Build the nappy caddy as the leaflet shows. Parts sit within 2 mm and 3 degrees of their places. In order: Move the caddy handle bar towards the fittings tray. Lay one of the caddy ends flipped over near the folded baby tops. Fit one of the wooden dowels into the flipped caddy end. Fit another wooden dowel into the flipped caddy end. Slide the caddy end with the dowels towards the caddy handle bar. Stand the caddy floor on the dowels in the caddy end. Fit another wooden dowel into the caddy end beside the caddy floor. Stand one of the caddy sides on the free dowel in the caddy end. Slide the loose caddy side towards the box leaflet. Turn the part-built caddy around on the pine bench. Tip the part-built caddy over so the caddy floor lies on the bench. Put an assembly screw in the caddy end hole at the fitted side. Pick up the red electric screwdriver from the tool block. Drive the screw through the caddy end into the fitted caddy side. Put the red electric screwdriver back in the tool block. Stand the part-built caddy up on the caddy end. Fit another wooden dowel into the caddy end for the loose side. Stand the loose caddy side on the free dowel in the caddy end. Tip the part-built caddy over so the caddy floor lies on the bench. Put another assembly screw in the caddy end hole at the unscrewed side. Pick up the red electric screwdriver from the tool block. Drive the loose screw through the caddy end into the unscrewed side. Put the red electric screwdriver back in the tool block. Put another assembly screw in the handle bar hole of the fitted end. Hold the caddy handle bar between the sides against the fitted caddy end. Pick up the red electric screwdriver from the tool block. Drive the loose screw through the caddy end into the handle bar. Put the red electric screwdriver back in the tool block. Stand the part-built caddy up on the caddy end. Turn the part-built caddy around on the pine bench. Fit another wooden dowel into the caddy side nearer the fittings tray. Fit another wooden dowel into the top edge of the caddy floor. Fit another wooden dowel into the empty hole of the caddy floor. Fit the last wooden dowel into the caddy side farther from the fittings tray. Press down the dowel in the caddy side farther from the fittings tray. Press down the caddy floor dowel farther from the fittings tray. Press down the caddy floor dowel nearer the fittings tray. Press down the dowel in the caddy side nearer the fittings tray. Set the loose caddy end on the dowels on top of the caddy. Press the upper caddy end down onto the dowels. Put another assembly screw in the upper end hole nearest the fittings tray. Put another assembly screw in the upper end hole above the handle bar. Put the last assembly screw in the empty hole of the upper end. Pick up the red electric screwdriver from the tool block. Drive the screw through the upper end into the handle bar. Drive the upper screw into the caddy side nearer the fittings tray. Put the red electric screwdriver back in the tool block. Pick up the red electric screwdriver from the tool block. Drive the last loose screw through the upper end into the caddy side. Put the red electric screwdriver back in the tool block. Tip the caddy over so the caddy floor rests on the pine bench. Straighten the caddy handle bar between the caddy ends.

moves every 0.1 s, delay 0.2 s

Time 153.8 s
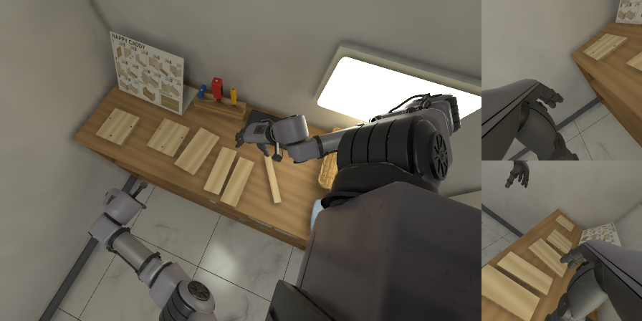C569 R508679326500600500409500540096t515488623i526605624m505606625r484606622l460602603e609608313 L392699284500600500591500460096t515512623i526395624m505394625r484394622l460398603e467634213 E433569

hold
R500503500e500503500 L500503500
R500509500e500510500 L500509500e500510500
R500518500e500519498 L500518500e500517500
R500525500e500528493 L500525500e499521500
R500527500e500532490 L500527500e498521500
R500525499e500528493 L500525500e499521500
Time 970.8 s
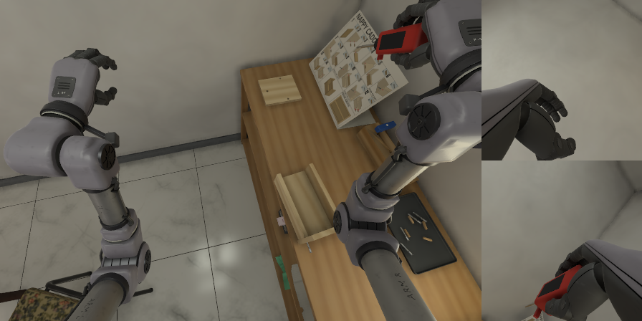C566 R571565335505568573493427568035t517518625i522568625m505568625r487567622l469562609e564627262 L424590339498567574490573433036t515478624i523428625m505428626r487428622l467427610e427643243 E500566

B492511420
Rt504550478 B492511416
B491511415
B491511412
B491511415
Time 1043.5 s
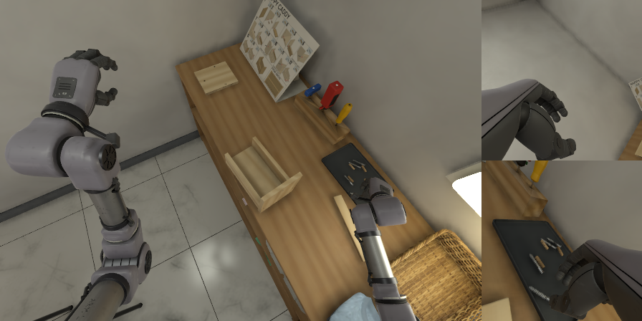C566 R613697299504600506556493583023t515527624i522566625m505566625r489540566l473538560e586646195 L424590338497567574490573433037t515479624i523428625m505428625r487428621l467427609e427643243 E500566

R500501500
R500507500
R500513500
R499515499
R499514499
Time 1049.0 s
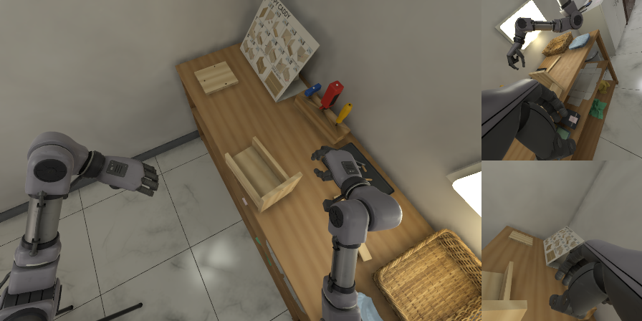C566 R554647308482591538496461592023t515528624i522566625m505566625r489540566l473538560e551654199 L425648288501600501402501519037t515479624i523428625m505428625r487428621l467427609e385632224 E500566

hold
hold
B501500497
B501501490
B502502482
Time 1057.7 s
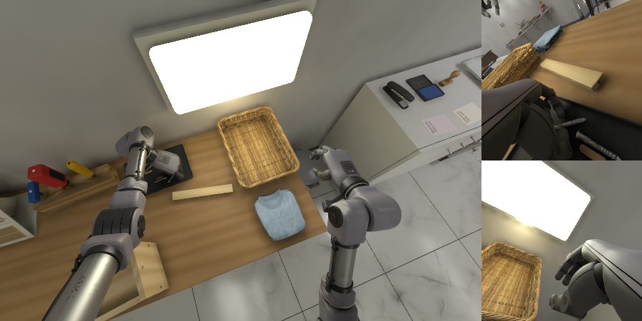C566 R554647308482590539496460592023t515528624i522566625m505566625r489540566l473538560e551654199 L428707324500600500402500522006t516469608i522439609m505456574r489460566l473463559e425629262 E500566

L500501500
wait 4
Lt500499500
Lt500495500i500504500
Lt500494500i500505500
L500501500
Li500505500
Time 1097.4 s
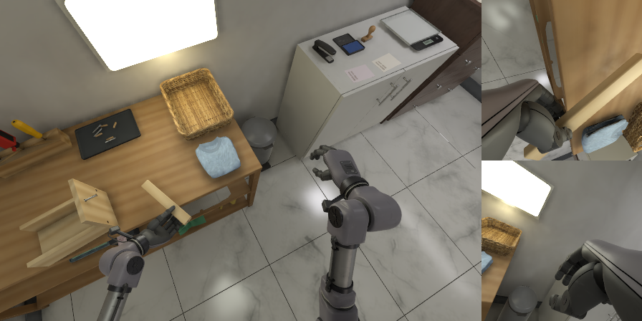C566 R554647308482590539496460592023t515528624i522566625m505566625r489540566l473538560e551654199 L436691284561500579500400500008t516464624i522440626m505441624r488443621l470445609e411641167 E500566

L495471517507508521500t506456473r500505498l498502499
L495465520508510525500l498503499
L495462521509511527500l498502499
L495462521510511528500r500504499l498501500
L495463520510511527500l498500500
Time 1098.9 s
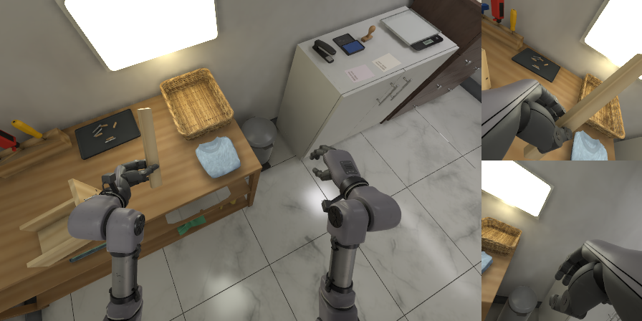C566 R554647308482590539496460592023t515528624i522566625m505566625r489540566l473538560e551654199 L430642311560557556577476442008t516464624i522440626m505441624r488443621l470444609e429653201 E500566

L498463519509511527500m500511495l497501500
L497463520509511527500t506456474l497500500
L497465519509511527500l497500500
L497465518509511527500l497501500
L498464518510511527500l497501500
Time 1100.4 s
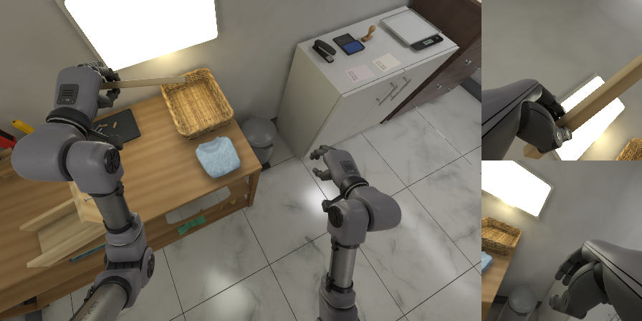C566 R554647308482590539496460592023t515528624i522566625m505566625r489540566l473538560e551654199 L424592338499569573493573431009t515464624i522441626m505441625r488442621l470443609e427643243 E500566

Ll497502500
L500500500l497502499
Ll497502499
Li497530484l497502500 B501500503
Ll496500500 B502499509
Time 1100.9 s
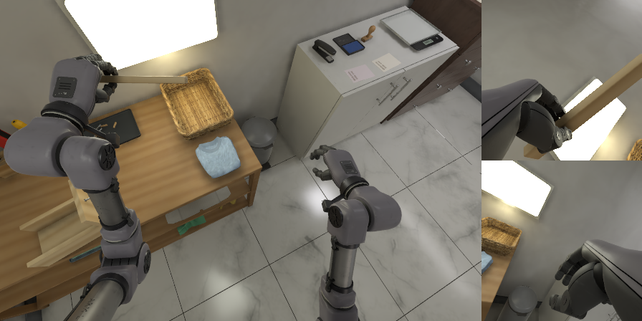C566 R554647308482590539496460592023t515528624i522566625m505566625r489540566l473538560e551654199 L424591339498568574489573432009t515464624i522441626m505441625r488442621l470443609e426643243 E500566

Ll496500500 B505499515
Ll496502500 B507499522
Ll496501500 B509499528
Lt506457475l496501500 B511498534
Ll496502500 B514498540
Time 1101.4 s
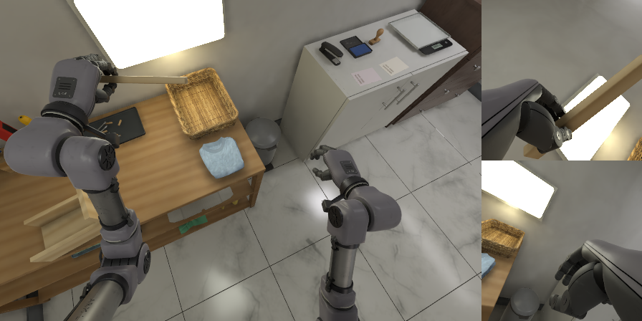C566 R554647308482590539496460592023t515528624i522566625m505566625r489540566l473538560e551654201 L424591339498568574490573433008t515464624i522441626m505441625r488442621l470443609e426643243 E500566

Ll496501500 B516498546
Ll496501500 B517498552
Ll496502500 B519498557
Ll496501500 B520498561
Ll496501500 B522498566
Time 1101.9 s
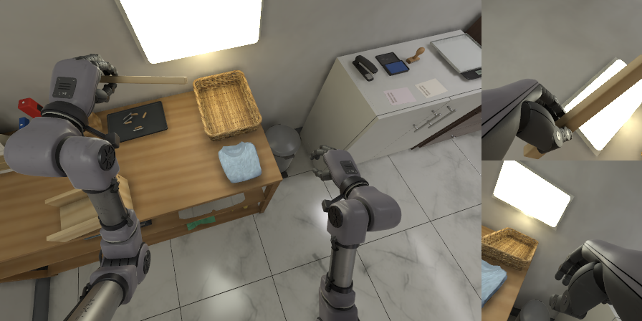C566 R554647308482590539496460592023t515528624i522566625m505566625r489540566l473538560e551654202 L424591339498568574490573433009t515464624i522441626m505441625r488442621l470442609e425643243 E500566

Ll496502500 B523498570
Ll496502500 B525498574
Li497531483l496502500 B526498577
Ll496502500 B527498581
Ll496502500 B527498583
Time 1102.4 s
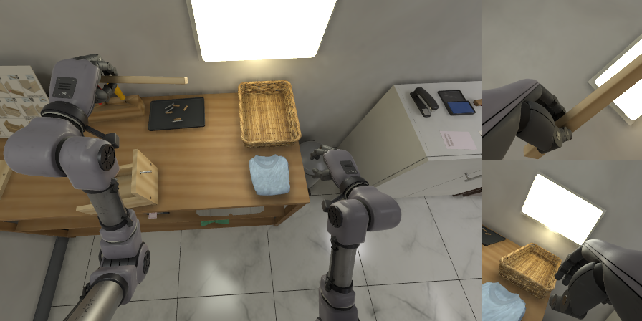C566 R554647308482590539496460592023t515528624i522566625m505566625r489540566l473538560e551654203 L424591338498568574490573433009t515464624i522441626m505441625r488442621l470443609e425643242 E500566

Ll496502500 B528497586
Ll496502499 B530497589
Ll496502499 B530497589
Ll496502500 B530498590
Ll496500500 B530498592
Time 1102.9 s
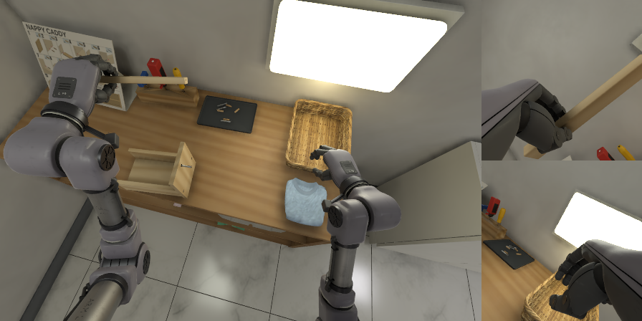C566 R554647308482590539496460592023t515528624i522566625m505566625r489540566l473538560e551654203 L424591339498568574490573433009t515464624i522441625m505441625r488442621l470443609e425643242 E500566

Ll496500500 B530498591
Ll496501500 B530498590
Ll496501500 B530498590
B530497588
B529497587
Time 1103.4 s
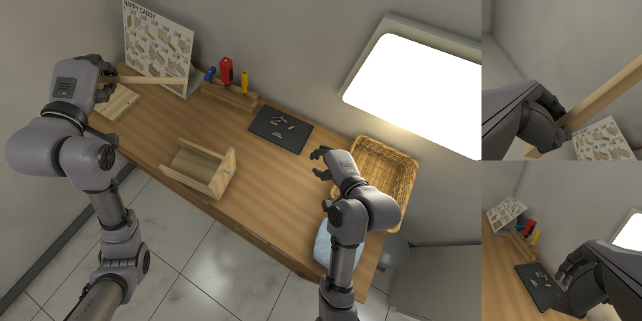C566 R554647308482590539496460592023t515528624i522566625m505566625r489540566l473538560e550654203 L424591338498568574490573433008t515464624i522441625m505441625r488442621l470442609e424643242 E500566

B528498585
B527498582
B526498579
B524497573
B524498570
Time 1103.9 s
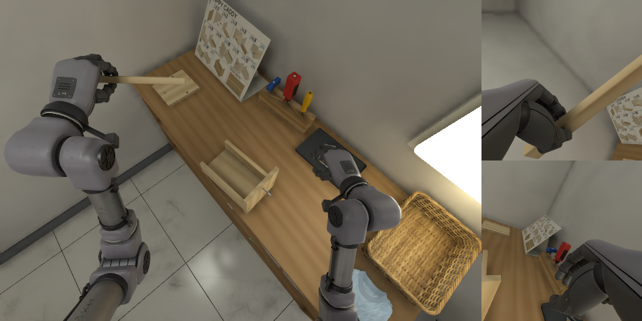C566 R553647308482590539496460592023t515528624i522566625m505566625r489540566l473538560e551654202 L424590339498568574489573433008t515464624i522441625m505441625r488442621l470442609e425643242 E500566

B522498566
B521498562
B518498557
B517498550
L500500500 B515498545
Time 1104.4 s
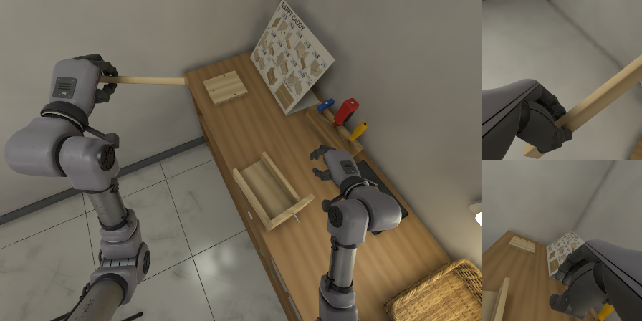C566 R553647308482590539496460592023t515528624i522566625m505566625r489540566l473538560e551654201 L424590339498568574489573433008t515464624i522441625m505441625r488442621l470442609e425643243 E500566

B513498539
B511499534
B509499527
B507499522
B505499515
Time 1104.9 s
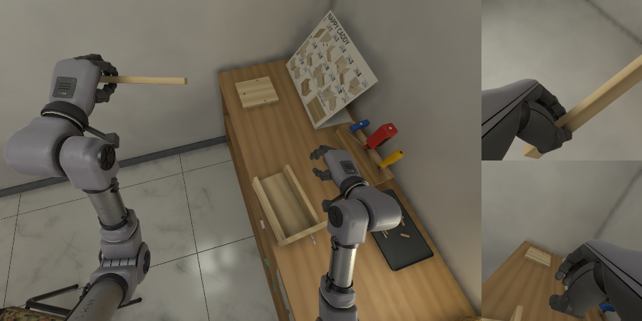C566 R554647308482590539496460592023t515528624i522566625m505566625r489540566l473538560e551654200 L424591339498568574490573433008t515464624i522441625m505441625r488442621l470442609e426643243 E500566

B503499509
hold
hold
hold
hold
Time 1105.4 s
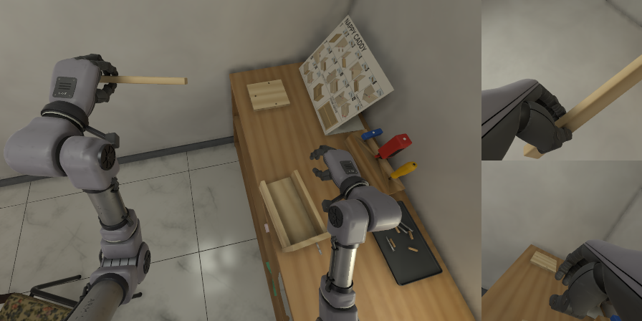C566 R554647308482590539496460592023t515528624i522566625m505566625r489540566l473538560e551654199 L424591339498568574490573433008t515464624i522441625m505441625r488442621l470442609e426643243 E500566

Lt506458476i497532482
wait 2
Rt500499500i500502500m500501500
Rt500492501i501510502m500506501r500499504
Rt500478502i502522503m500518503r501499521l501498512
Rt500467500i503532500m500525503r499523548l499508536
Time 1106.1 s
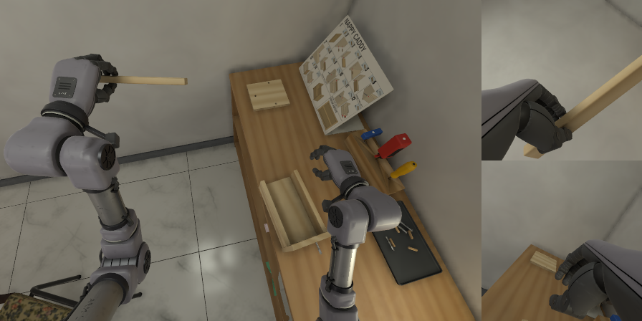C566 R554647308482590539496460592027t515526625i522569626m505567625r489540567l473538560e551654199 L424591339498568574490573432009t515464624i521441625m505441625r488442621l470442609e426643243 E500566

Rt500468498i503529497m500529501r496558551l493539548
Rm500524497r495560534l488559534
Rm500516497r496542509l488556509
Rt500496499r498520499
Rr499510499l497512495
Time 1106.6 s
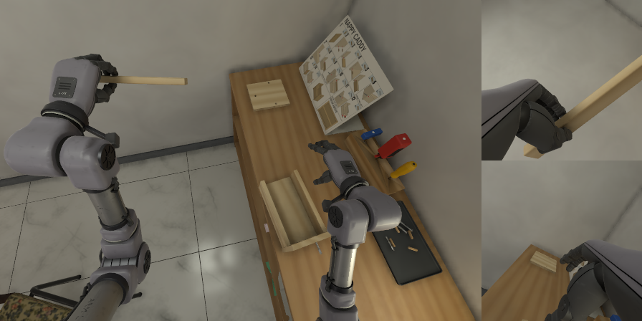C566 R554647308482590539496460592096t515489623i526605625m505604626r485596623l463590609e551654199 L424591339498568574490573432009t515464624i521441625m505441625r488442621l470442609e426643243 E500566

Rl499505498
R505498506499503500500t500509502i500498501m500497500r500496499l501497502
R515493519497508501500t500512502i499494501m500493500r501491499l502493504
R528487532495515501500t500512501i499491501m500490500r501489499
R541484540493521502500t500509500i499490500m500489500r501490500l501494503
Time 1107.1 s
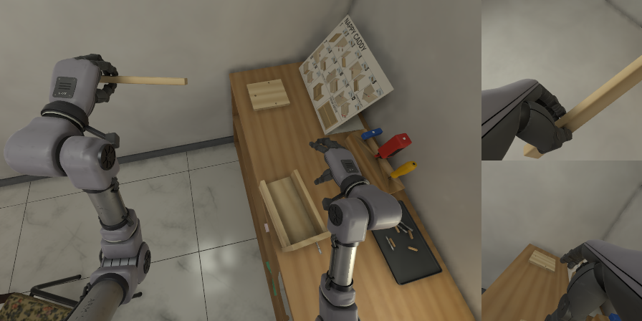C566 R556646311483591538501462592093t515494625i526602626m505604625r484601622l461598605e552654203 L424591339498568574489573432009t515464624i521441625m505441625r488442621l470442609e426643243 E500566

R548484541492525502500t500508500m500489500r501494500l501496502
R553485540491528502500t500504500i499494499m500495500r501494500l501495502
R555487537490530502500t500503500i500497500m500495500r500496500
R557490532490531502500i500496500m500496500
R558493525490531501500t500507500m500498500
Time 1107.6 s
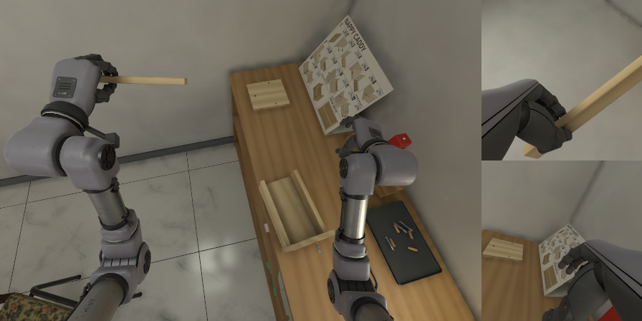C566 R581639330493595529542476588070t515505625i524590626m505591625r485589621l463588609e565648230 L424591339498568574490573433009t515464624i521441625m505441625r488442621l470442609e426643243 E500566

R558497519490531501500t500499500i500501500r500499500
R559500513489532502500t500501500i500499500m500499500
R559504506489531502500t500498500m500499500
R557506499490530501500
R552509494491527501500
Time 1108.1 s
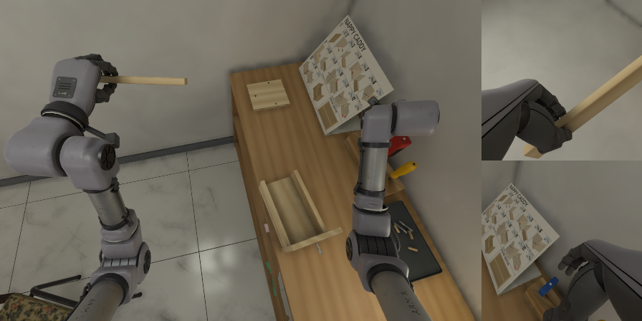C566 R611638338500599513583493556066t515507625i524588626m505588625r486588621l463588610e575634250 L424591339498568574490573433009t515464624i521441625m505441625r488442621l470442609e426643243 E500566

R544510490492524501500
R534510489494518501500
R522508491496512500500
R510504495
hold
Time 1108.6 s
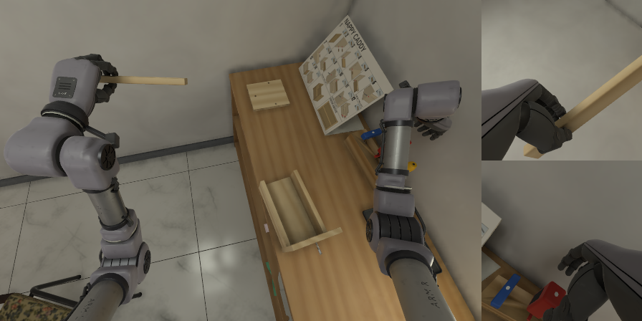C566 R631642333500600501597500523065t515507625i524587626m505588625r486588621l463588610e583626256 L424591339498568574490573432009t515464624i521441625m505441625r488442621l470442609e426643243 E500566

R500500500500500500500
hold
R500505500
R499515501499500499500
R498525502499501499500
R498533501
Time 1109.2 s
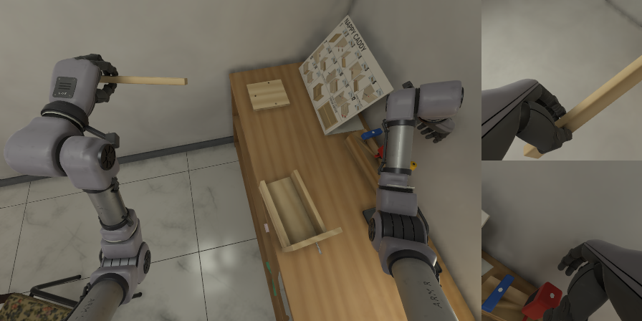C566 R632643333500600500598500521065t515507625i524587626m505588625r486588621l463588610e583626255 L424591339498568574490573432009t515464624i521441625m505441625r488442621l470442609e426643243 E500566

R499535501
R500533500
R500529500
R500521500
R500515500
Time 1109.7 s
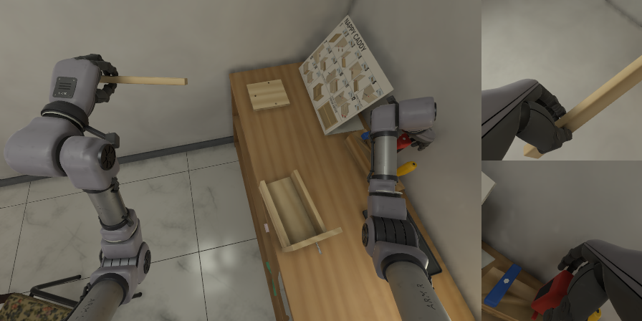C566 R631660333501600499598500520065t515507625i524587626m505588625r486588621l463588610e580630253 L424591339498568574490573432009t515464624i521441625m505441625r488442621l470442609e426643243 E500566

R500507500
hold
hold
hold
hold
hold
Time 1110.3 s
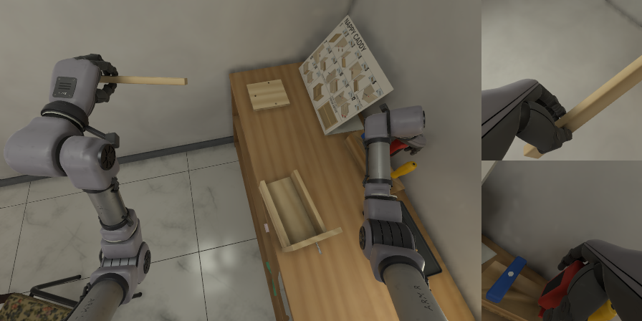C566 R631665333501600499598499520065t515507625i524587626m505588625r486588621l463588610e579631252 L424591339498568574490573432009t515464624i521441625m505441625r488442621l470442609e426643243 E500566

R501499499
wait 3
Rm500499500r500498500
Rt500503500i500496500m500495500r500495500l501496500
Rt500504500
Ri500496500m500495500r500495500
Rt500503500i500496500m500495500r500495500l501497499
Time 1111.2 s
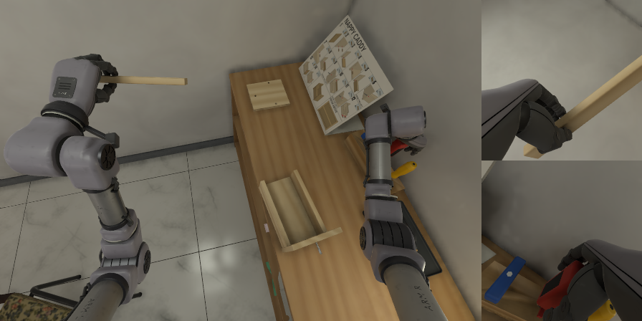C566 R632664333501600499598499520060t515509625i524585626m505584625r486584621l464584610e580631252 L424591339498568574490573432009t515464624i521441625m505441625r488442621l470442609e426643243 E500566

Rt500503500i500495500m500495500r500495500l501496500
Rt500503500i500495500m500495500r500495500l501496500
Rt500504500i500495500m500495500r500495500l501495500 Lt507458477m500510496r500505498l500501500
Rt500504500i500495500m500495500r500495500
Rt500504500i499495500m500495500r500495500l501496500
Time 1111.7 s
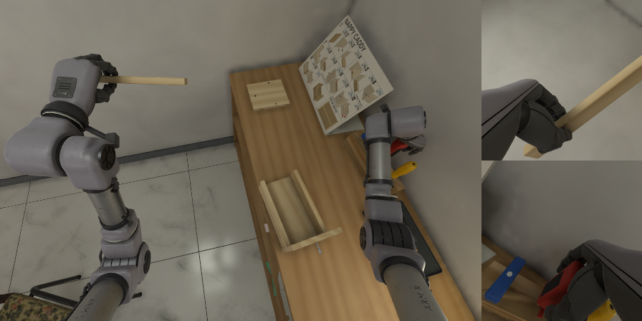C566 R632664333501600499598499520049t515513625i523578626m505577625r487577622l465578610e580631252 L424591339498568574490573432009t515465624i521441625m505441625r488442621l470442609e426643243 E500566

Rt500504500i499494500m500495500r500495500l501495500
Rt500505500i499494500m500495500r500495500l501495500
Rt500505500i499494500m500499500r500495500l501495500
Rt500507499i500496499m500498499r500499500l501495500
Rt502527493i499487496m500493497r500497499l501495500
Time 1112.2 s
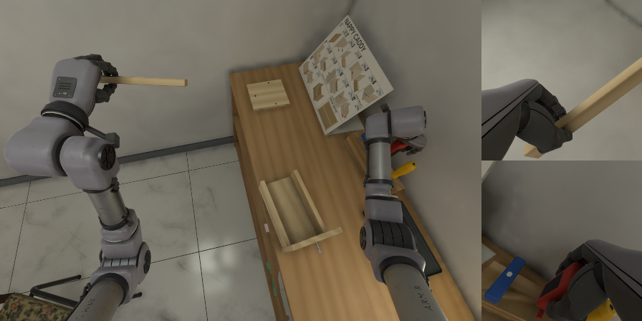C566 R632664333501600499598499520039t515517625i523571626m505571626r487570622l467571609e580631252 L424591339498568574490573432009t515465624i521442625m505442625r488442621l470442609e426643243 E500566

Rt504544484i498478493m500488496r500494499
Rt505549478i498474491m500486495r501493498
Rt505549478i498472490m500484495
Rr501492498l500498500
hold
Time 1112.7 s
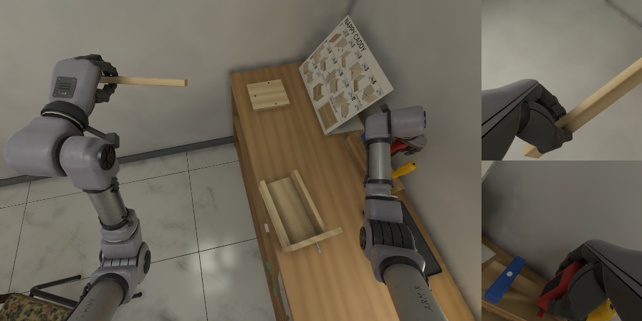C566 R632664333501600499598499520035t515520624i523571625m505571625r487571622l468566609e580631252 L424591339498568574490573432009t515465624i521442625m505442625r488442621l470442609e426643243 E500566

Lt507457475r500504499l500502500
R500499500
R500491501
R500480501
R500468502500500499500 Lr500505498l500503499
R500462501
R500462501
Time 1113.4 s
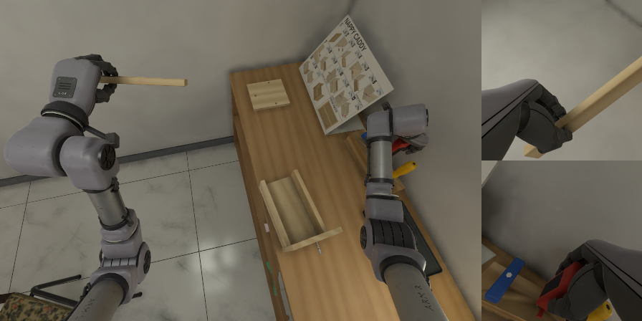C566 R631660333501600499598499520035t515520624i523571625m505571625r487571622l468565609e580630253 L424591339498568574489573432009t515465624i521442625m505442625r488442622l470443609e426643243 E500566

R500466501 Ll500501500
R500474501
R500480501
R500489500
R500494500
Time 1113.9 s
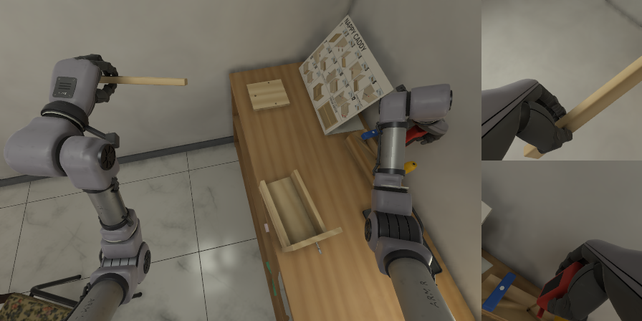C566 R631644333501600499598499520035t515520624i523571625m505571625r487571622l468565609e582626257 L424591339498568574490573432009t515465624i521442625m505442625r488442621l470443609e426643243 E500566

Ll500502499
hold
hold
Lr500504499l499501500
R493499501498497502500
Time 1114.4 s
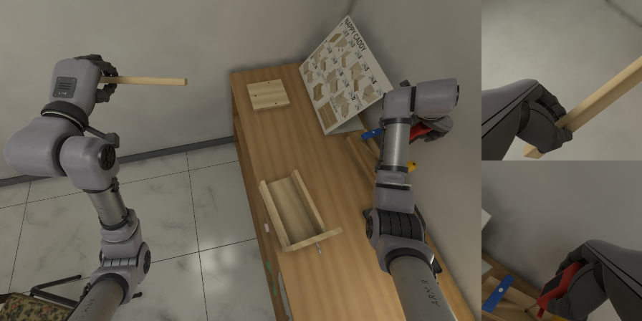C566 R631642333501600499598499520035t515520624i523571625m505571625r487571622l468565609e582625257 L424591339498568574490573432009t515465624i521442625m505442625r488443621l470444608e426643243 E500566

R479498502495491506500
R462497503493483509500
R447496503492477511500
R440497500494475511500 Lr500505498l499502499
R438498496499476509500
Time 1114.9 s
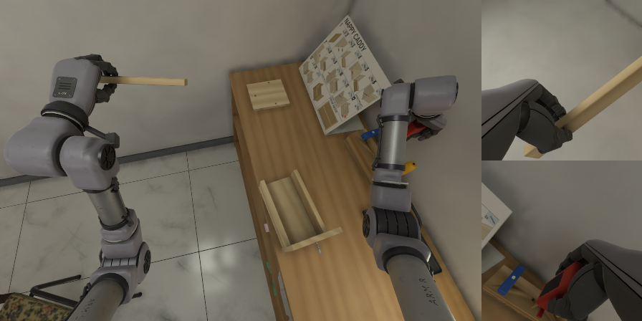C566 R620641334493599492593509536035t515520624i523571625m505571626r487571622l468565609e577626259 L424591339498568574490573432009t515465624i521442625m505442625r488442622l470443609e426643243 E500566

R448502491506483505500 Ll499502500
R461506486514493502500 Ll499500500
R476506483520502501500 Ll499501500
R487504480525510500500 Ll499502499
R496499480527514501500 Ll499502500
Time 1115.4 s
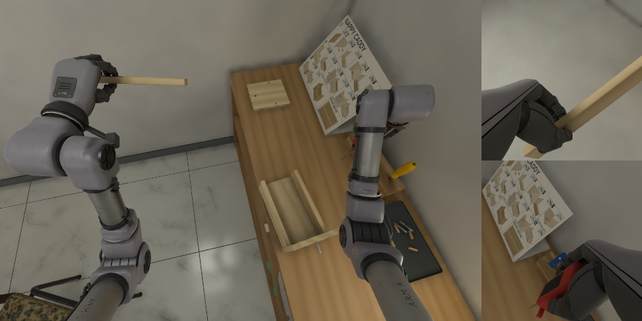C566 R594642331487599498578511562035t515520624i523571625m505571626r487571622l468565609e567639247 L424591339498568574490573432009t515465624i521442625m505442625r488443621l470443609e426643243 E500566

R502495479528515501500 Ll499501500
R505489479528514502500t507548478 Ll499501500
R506484478529513502500 Ll499502499
R504479478529510503500 Ll499502499
R502474477530508504500 Ll499501500
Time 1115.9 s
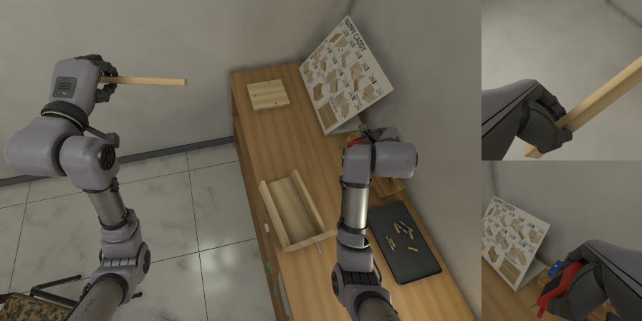C566 R593640322492588548590486541035t515520625i523571625m505571626r487571622l468565609e565650221 L424591339498568573489573432009t515465624i521442625m505442625r488443621l470443609e426643243 E500566

R498470477531505505500 Ll498500500
R493468477531501505500 Ll498500500
R487467477531496506500 Ll499502500
R482469479528492507500 Ll499501500
R479473482523489507500 Ll499501500
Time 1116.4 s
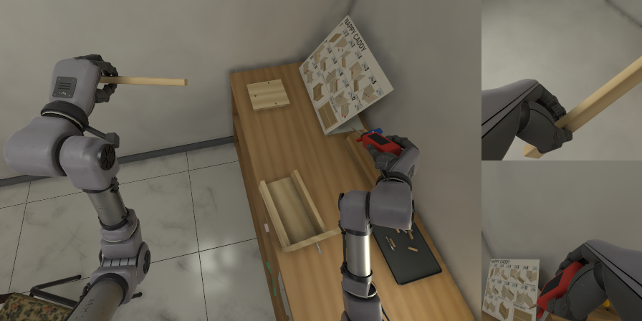C566 R592624312493550586595476522035t515520625i523571625m505571625r487570622l468565609e568652195 L424591339498568574489573432009t515465624i521442625m505442625r488442621l470443608e426643243 E500566

R478479486518488506500 Ll499502499
R480485489514489505500 Ll499502499
R482490491510490504500 Ll499501500
R483493493507490504500 Ll498500500
R484495494506490503500 Ll498501500
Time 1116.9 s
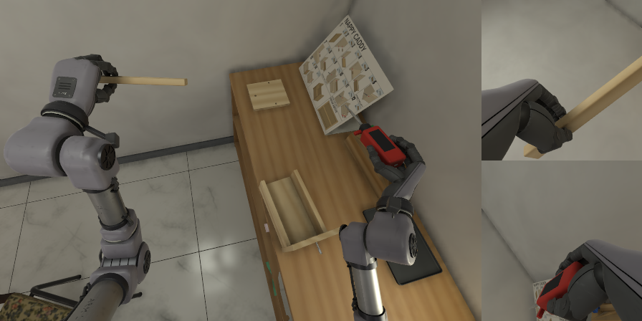C566 R581612304473517595592477530035t515520625i523571625m505571625r487570622l468565609e572648179 L424591339498568574489573432009t515465624i521442625m505442625r488443621l470443608e426643243 E500566

R484496494505490503500 Ll498501500
R484498494504490503500 Ll498501500
R483499495504489504500 Ll498501500
R483501495503489504500 Ll498502500
R484502495502489503500 Ll498502500
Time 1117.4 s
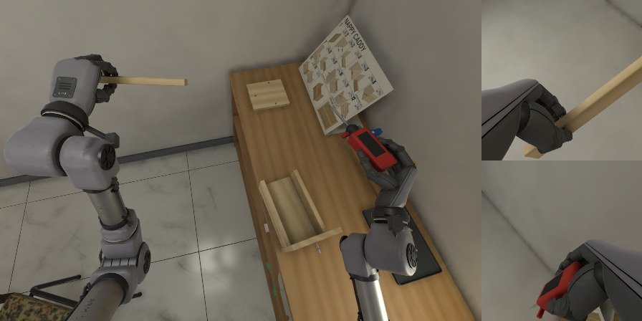C566 R571609301456506590587478544035t515520625i523571625m505571625r487570622l468565609e574646173 L424591339498568574490573432009t515465624i521442625m505442625r488442621l470443609e426643243 E500566

R486503495501491503500e487502493 Ll498502500
R487504496501491502500e475504495 Ll498502499
R486505496500490502500 Ll498502499
R484507495500489503500 Ll498502499
R485510495499488503500 Ll498501500
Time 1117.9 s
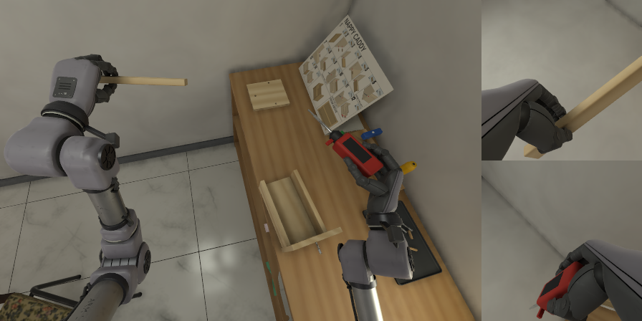C566 R563611298441501581579481558035t515520625i523571625m505571625r487570622l468565609e567647170 L424591339498568574490573432009t515465624i521442625m505442625r488443621l470443608e426643243 E500566

R485511495498488503500 Ll498500500
R486513496497488502500 Ll498500500
R488514496497489502500 Ll498501500
R490516496496489502500 Ll498501500
R490519496496489502500 Ll498501500
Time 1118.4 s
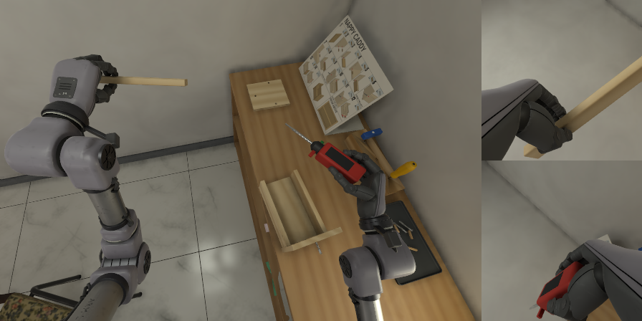C566 R555617295426499567566486574035t515520625i523571625m505571625r487570622l468565609e572644167 L424591339498568574490573432009t515465624i521442625m505442625r488442621l470443608e426643243 E500566

R491522496495488502500 Ll498501500
R493525497494487501500 Ll498501500
R496527497493487501500 Ll498501500
R500525498493489501500 Ll498501500
R501517499495493500500 Ll498501500
